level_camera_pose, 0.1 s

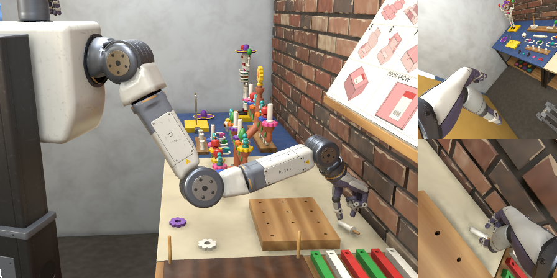R 375 550 1159, 1 100 -4, 92 1 38, 14, tips 15 26 125, 15 68 125, 6 43 74, -10 40 66, -21 39 59. L -565 14 1682, 0 100 0, -27 0 -96, 96, tips 15 12 123, 21 -106 124, 4 -106 125, -13 -107 122, -28 -104 102. Base. Camera 601, 0 28 96, 100 1 0
R594637540501600496592501538014t500500500i500500500m500500500r500500500l500500500 L359503670500600500473500404096t500500500i500500500m500500500r500500500l500500500 B500500500

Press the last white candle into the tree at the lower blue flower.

R594640540501600496592500539014i500499500l500500499
